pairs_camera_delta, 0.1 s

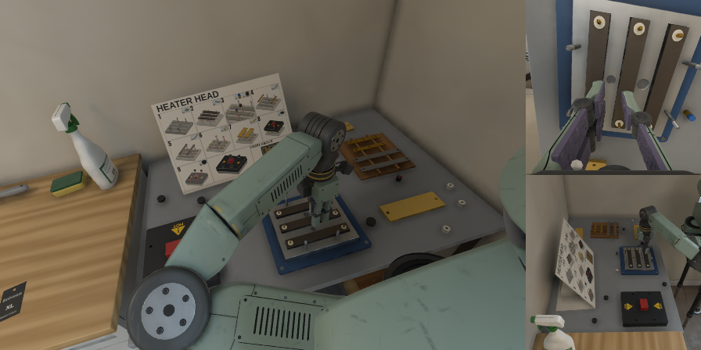R 137 97 639, 11 71 70, -38 -61 69, 20. Base. Camera 1459, -11 -71 -69

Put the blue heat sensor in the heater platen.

position x=-1 y=-43 z=+26 rotation rx=-1.5 ry=-9.6 rz=-9.4 grip=-1 | base forward=+0 left=+0 turn_left=+0.0
